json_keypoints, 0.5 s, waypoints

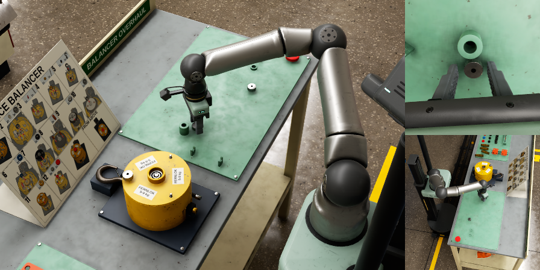R 515 -128 955, -1 0 -100, 69 -73 0, 42. Camera -28 951 2236, 29 -60 -74, -91 -42 -1
{"arm": {"points": [515.8, -127.6, 1075.1, 493.8, -105.3, 955.2, 536.4, -150.3, 955.0]}}

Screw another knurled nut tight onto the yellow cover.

{"arm": {"points": [515.5, -127.6, 1069.6, 507.3, -119.9, 949.6, 522.5, -135.8, 949.5]}}
